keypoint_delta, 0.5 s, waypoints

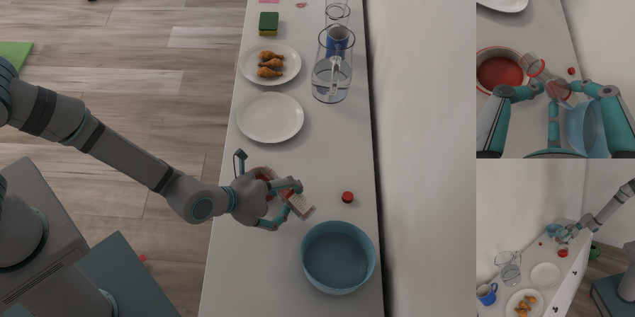R 51 992 577, 71 62 35, 62 -30 -73, 47, tips 0 -33 177, 34 23 179, -25 9 176. Camera 1868, -5 81 58, 100 7 0

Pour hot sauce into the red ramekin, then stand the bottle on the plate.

R486486502516481497483516503t500509497i484488493m509501496
